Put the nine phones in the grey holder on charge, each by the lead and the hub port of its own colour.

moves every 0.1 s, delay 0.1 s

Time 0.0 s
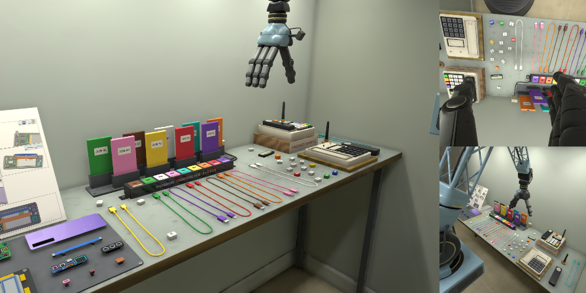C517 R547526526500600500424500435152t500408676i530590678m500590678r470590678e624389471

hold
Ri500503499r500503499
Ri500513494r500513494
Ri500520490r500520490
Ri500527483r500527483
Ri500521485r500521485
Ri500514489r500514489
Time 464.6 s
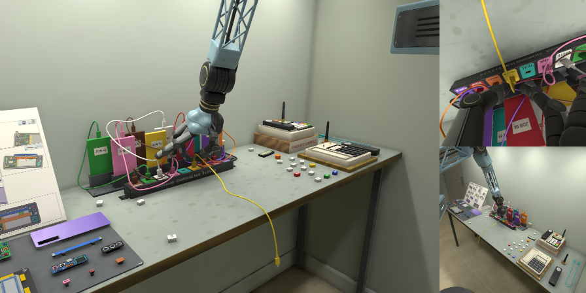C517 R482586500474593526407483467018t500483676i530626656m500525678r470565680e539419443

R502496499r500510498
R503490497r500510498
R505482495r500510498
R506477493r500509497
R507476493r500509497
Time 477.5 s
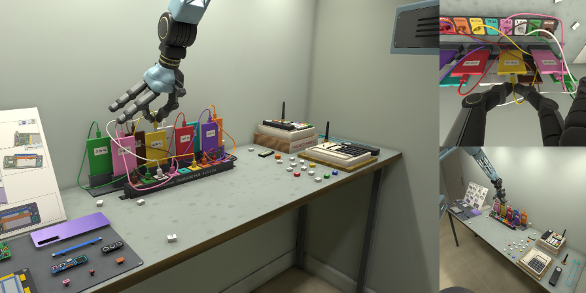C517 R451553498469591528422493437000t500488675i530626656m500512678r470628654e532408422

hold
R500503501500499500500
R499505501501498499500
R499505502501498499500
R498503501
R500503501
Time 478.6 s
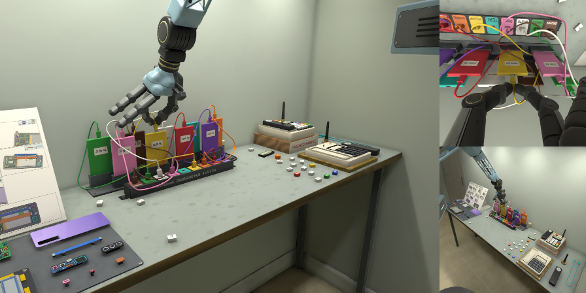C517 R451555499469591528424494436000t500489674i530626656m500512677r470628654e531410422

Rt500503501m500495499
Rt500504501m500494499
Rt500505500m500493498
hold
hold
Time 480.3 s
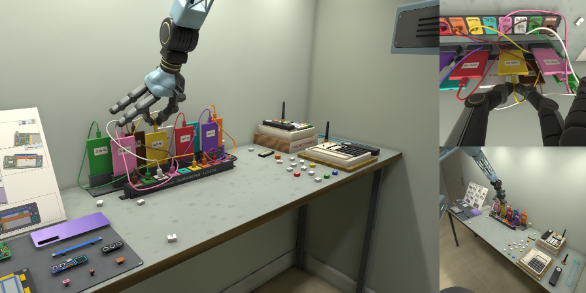C517 R451555499467590530421491440000t500490676i530626656m500513679r470628654e531410422

R501509498
R502509499
R501509498t500498498m500491497
R500509498t500496498
Rt500497497
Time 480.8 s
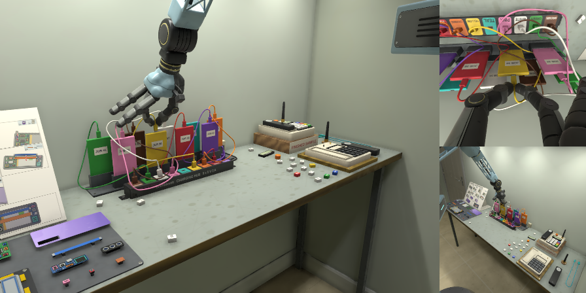C517 R451556499468590531419492442000t500490676i530626656m500513678r470628654e530411420

Rm500491496
Rt500502499
Rt500505500
hold
R503507499500501500500
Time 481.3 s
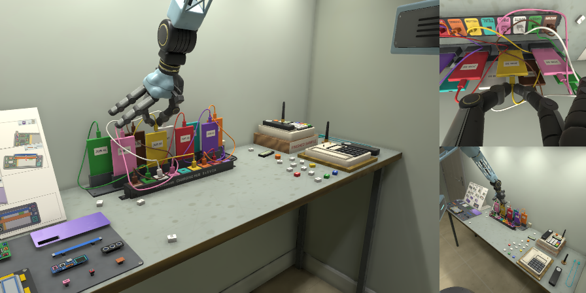C517 R451556499468590531419492441000t500486674i530626656m500510676r470628654e530411420

R503509496506500502500t500503501m500497500
R503510494511500503500t500505501m500496500
R503511494508500502500t500505501m500496500
R501510497t500506501m500495500
hold
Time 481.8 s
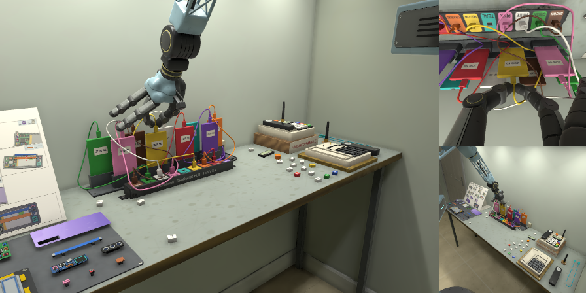C517 R452557498465585540419495441000t500489676i530626656m500512678r470628654e529410416

R501511499t500505498m500493498
hold
hold
hold
R500505499
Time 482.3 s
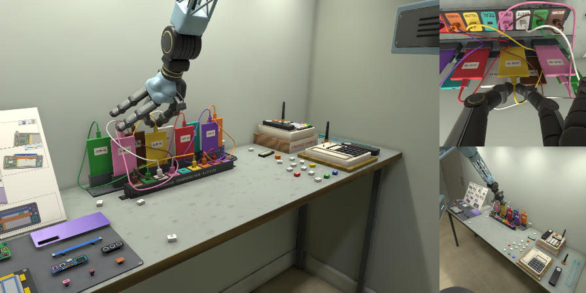C517 R452557498465584541419494441000t500490676i530626656m500513678r470628654e529410416

R501500499
R500499500
Rt500500499
Rt500500498m500491497
Rt500500497
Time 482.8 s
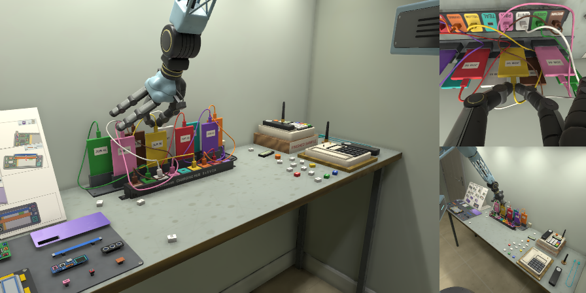C517 R452556498465585540419495441001t500488676i530626656m500512678r470628654e529410415

Rt500501496m500491496
Rt500496498m500504500
Rt500495498m500504500
Rt500495498m500504499
Rt500491501m500504499
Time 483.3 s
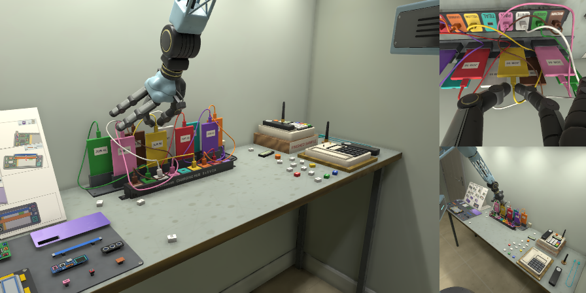C517 R452556498465585540419495441007t500483673i530626656m500514678r470628654e529410415

Rt500488502m500504499
Rt500489503m500505500
Rm500506501
Rm500507501
Rm500507501
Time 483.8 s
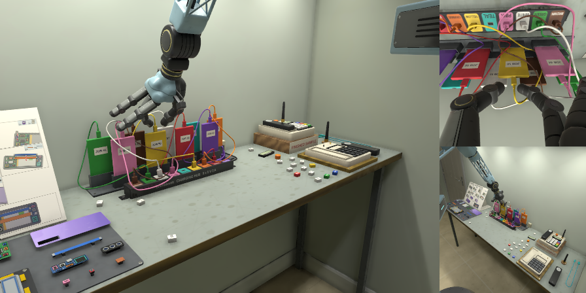C517 R452557498465585540419495441026t500471675i530626656m500520677r470628654e529410415

Rm500507501
hold
hold
R503495498
R505489495
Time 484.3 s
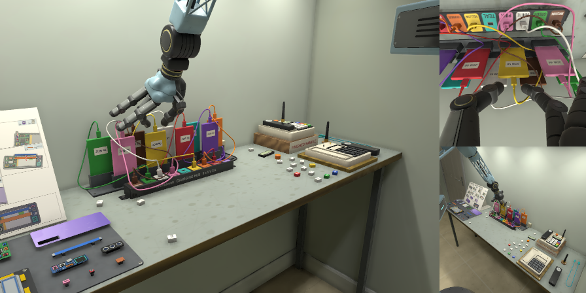C517 R452556498465585540419495441034t500470676i530626656m500528678r470628654e529410415

R507482492
R510480489
R509478489
R509481490500500500500
R506488494
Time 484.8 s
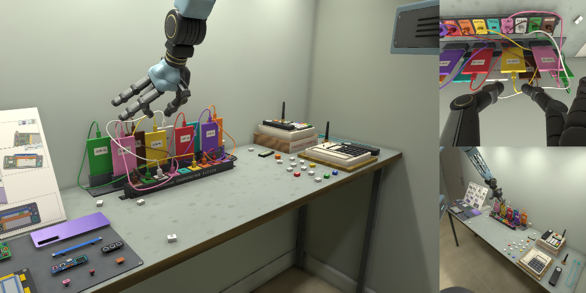C517 R456547493465585540419495441035t500470676i530626656m500528678r470628654e532400412

hold
hold
hold
R508488494t500484498i500499501m500517497r500497503
R519477487t500487492m500513492
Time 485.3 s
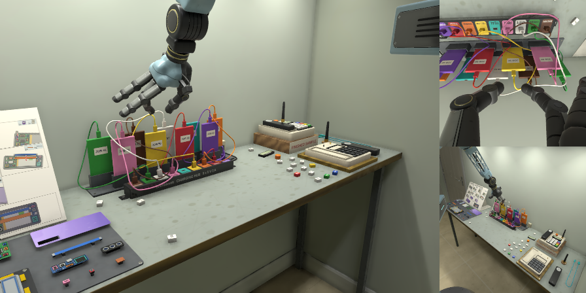C517 R457545492465585540419495441035t500470676i530626656m500528678r470628654e534397411

R535472482t500493487m500506487
R549478481500501500500t500503484m500496485
R558484483498503500500t500507489m500493490
R562488485496506500500t500506493m500491495e535463512
R565492491495508500500t500504498m500490499e536468517
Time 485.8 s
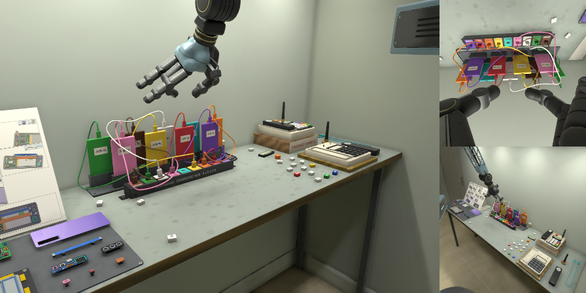C517 R479533483465585540418493443044t500465659i530625657m500533661r470625657e546379410

R565495498494510500500t500503500m500489500e536474521
R565498506493511500500t500503501m500490500e536480526
R565499512493512500500t500505502m500495500e536483528
R565501517493513500500t500508501m500496500e535487530
R563503520493514500500t500510501e534491530
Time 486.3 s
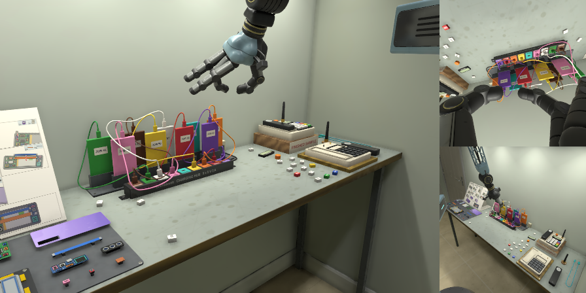C517 R513531485472588537409488461025t500471658i530625657m500519660r470625657e566365422

R561504523493515500500t500501499i500499501m500495498r500499501e533493528
R561504524493516499500t500499500i500499500m500499500r500500499e532495526
R560504525493516499500t500501499i500499500e530497524
R560504526493516500500t500501500m500499500r500501499e527498522
R559505528494516500500t500505498i500497503m500494497r500500499e523501520
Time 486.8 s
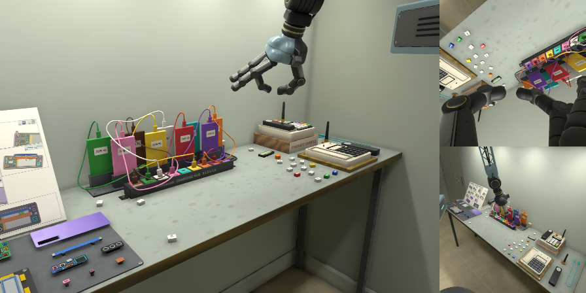C517 R545533497482593533402484489017t500476658i530623658m500517660r470621660e584362438

R558506529494517499500t500503500i500501499m500501500r500504496e520502518
R558507530494517499500t500503500r500505496
R557506530495517499500r500505496
R557507531496517499500r500505496
R555508531496517499500i500501500
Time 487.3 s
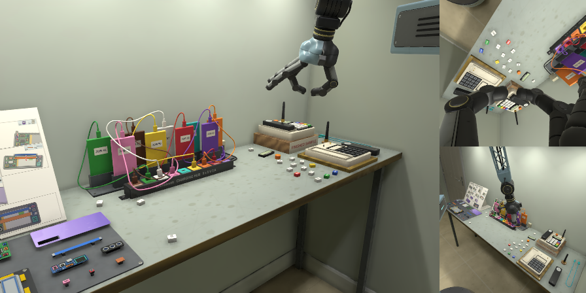C517 R573536511490596528403485517014t500479658i530624657m500517660r470623658e595363448

R555510533496517498500r500501499
R555511534496516498500
R554512534497515498500
R554512535498515498500
R552514537498514498500
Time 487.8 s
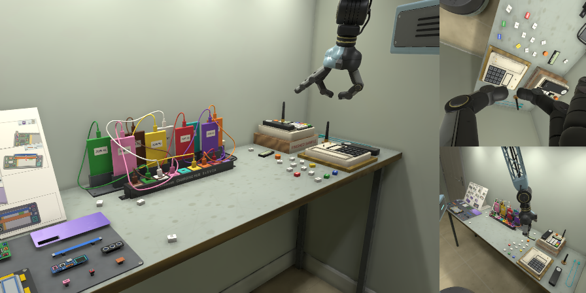C517 R604542530501598522413490548014t500480658i530625657m500517660r470625657e599371459

R550515538499513498500
R549517539499512498500
R548518540499510498500
R547521541500508499500
R545522543501506499500e516537530
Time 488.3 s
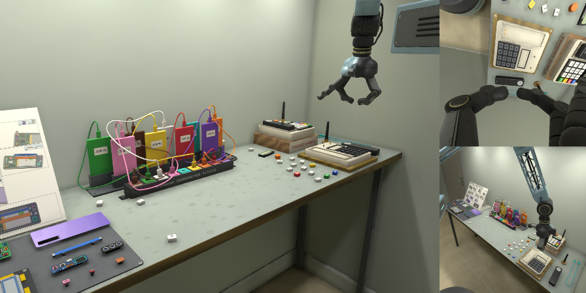C517 R628550548508598518425494565014t500480658i530625657m500517660r470625657e602386474

R544525542501504499500
R542527541
R541532540
R539536538
R531543531
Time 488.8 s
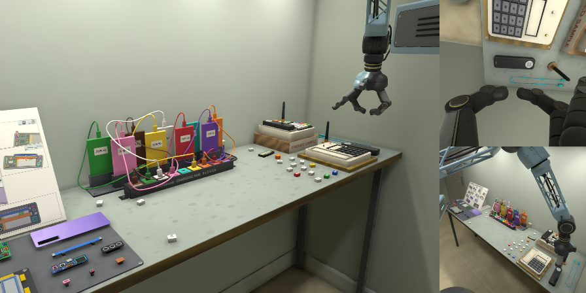C517 R653566572510598517429495570014t500480658i530625657m500517660r470625657e613407490

R522548524e521550520
R514545516e515545515
R508537511e511535510
R504521505e507519505
hold
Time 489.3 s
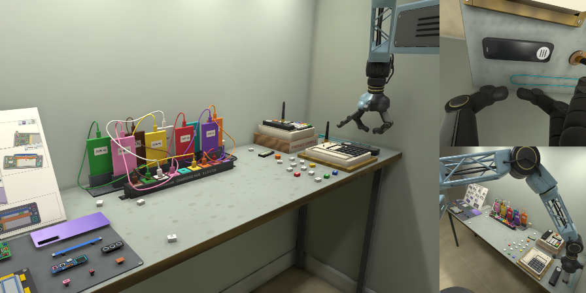C517 R663587582510598517429495570014t500480658i530625657m500517660r470625657e623432499

hold
hold
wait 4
R499500500
hold
hold
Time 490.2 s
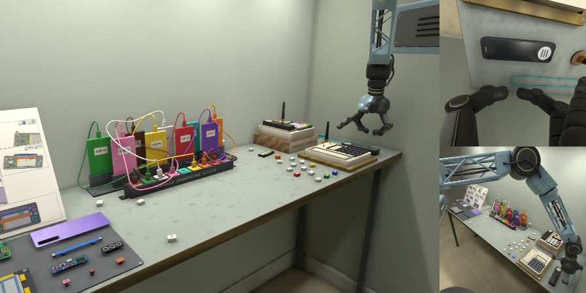C517 R663588582510598518429495570014t500480658i530625657m500517660r470625657e624433499

hold
R503509503
R506518506
R507524508
R507523508
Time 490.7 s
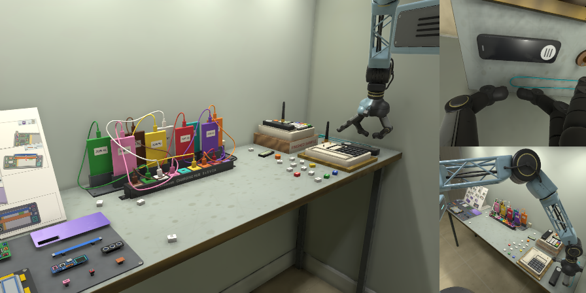C517 R663591583510598517429495570014t500480658i530625657m500517660r470625657e625437500

R506521505
R505518504
R502513503
R500510500
R500506500
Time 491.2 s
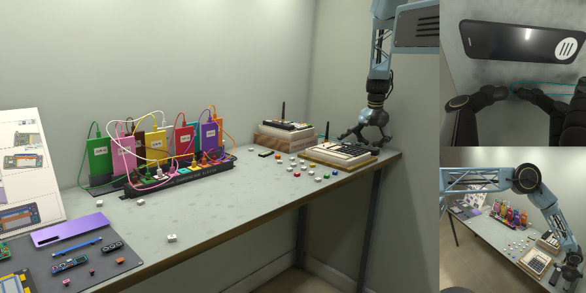C517 R666602586510598517429495570014t500480658i530625657m500517660r470625657e628448502

R501505500
R501504500
hold
hold
hold
R500500500
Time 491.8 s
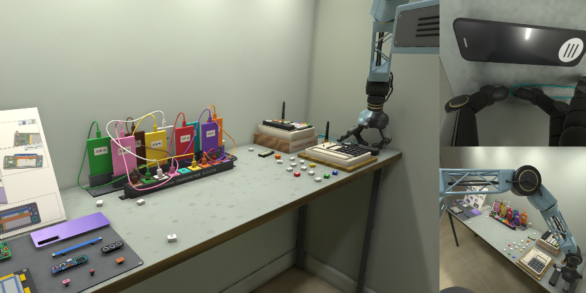C517 R666604586510598518429495570014t500480657i530625657m500517660r470625657e629450502

R500501500t500500501
R500502500
R500503500
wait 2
Rt500503501m500497500
Rt500504501m500495500
hold
Rt500503501m500495500
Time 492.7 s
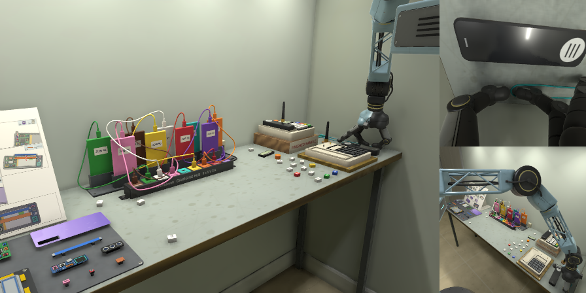C517 R666604586510598518429495570007t500483657i530625657m500514660r470625657e629450502

Rt500503501m500495500
Rt500503501m500495500
Rt500503501m500496500
Rt500503501m500497500
Rt500504501m500495500
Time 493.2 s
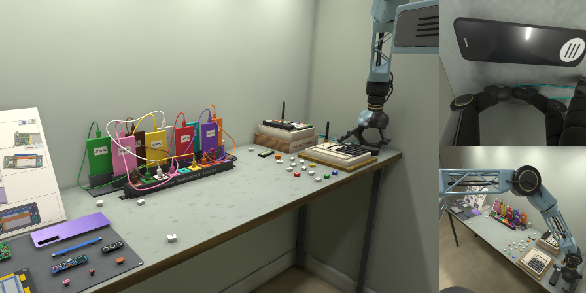C517 R666604586510598518429495570000t500487657i530625657m500508660r470625657e629450502

Rm500495500
Rt500501500
Rt500503498i500499501m500494496r500498502
Rt500507496i500495504m500489493r500494505
Rt500510494i500491508m500485490r500493506
